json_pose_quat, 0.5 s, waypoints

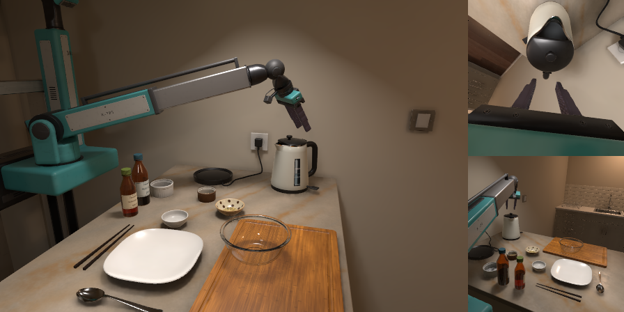R 934 360 260, 41 38 -83, -62 78 5, 52. Camera 990 -885 488, -26 92 -28, 96 27 0
{"arm": {"position": [0.934, 0.360, 0.260], "rotation": [0.265, -0.307, 0.906, 0.119], "gripper": 0.052}}

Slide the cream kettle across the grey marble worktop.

{"arm": {"position": [0.975, 0.399, 0.191], "rotation": [0.266, -0.333, 0.899, 0.097]}}
